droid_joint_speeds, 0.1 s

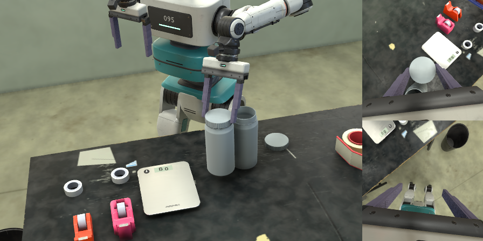R joints 130 11 -93 85 -51 98 -104, 373 5 285, 0 0 -100, 0 -100 0, 128. L joints -18 123 25 94 -70 69 -153, 521 446 232, 41 7 -91, 15 -99 -1, 79. Torso joints 367. Camera 1581 1117 1087, -65 -50 -57, -57 82 -7

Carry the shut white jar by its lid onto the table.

[-0.01, -0.01, 0.00, -0.02, 0.00, 0.00, -0.01, 0.00, 0.24, -0.15, 0.02, 0.58, 0.01, 0.03, -0.07, 0.46, 0.000]
